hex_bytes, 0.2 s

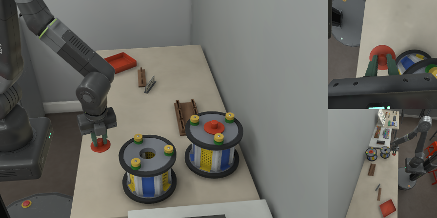R -223 754 862, -6 98 16, 93 0 37, 20. Base. Camera 903, -1 59 81, 100 2 0

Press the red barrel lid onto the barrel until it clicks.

72095F67E800800800FF1800800800
